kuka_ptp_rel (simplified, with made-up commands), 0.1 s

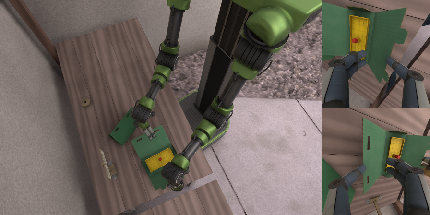R joints -33 21 79 -14 -106 -64, 509 90 955, -2 41 -91, -7 91 41, 45, tips 0 -32 145, 12 30 147, -12 30 147. L joints 17 16 84 -16 -94 -109, 545 343 941, 0 -39 -92, 1 92 -39, 44, tips 0 31 145, 12 -30 147, -12 -30 146. Torso joints 763. Base. Camera 639 476 2194, -20 -35 -91, -82 57 -3

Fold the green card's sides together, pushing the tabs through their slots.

R: PTP_REL {A1 -0.26, A2 0.53, A3 -0.18, A4 0.01, A5 -0.40, A6 0.17}
R: GRIP(28.2)
L: PTP_REL {A1 -0.35, A2 -0.21, A3 0.62, A4 -0.06, A5 -0.49, A6 0.21}
L: GRIP(28.4)
